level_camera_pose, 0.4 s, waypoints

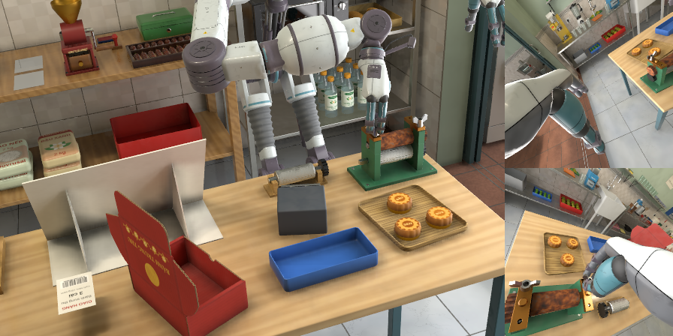R 261 783 1479, -1 100 0, -23 0 -97, 5, tips 22 45 153, 30 71 155, 6 71 154. L 611 660 1761, 0 100 0, -32 0 95, 119, tips 21 14 152, 30 -130 154, 6 -130 154. Base. Camera 959, -4 51 86, 100 9 0
R565696620499600500477500403005t500500500i500500500m500500500 L653665690500600500468500595119t500500500i500500500m500500500 B500500500

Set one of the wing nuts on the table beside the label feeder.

R565695621499600500551500414000t501509497i500494498m501496499
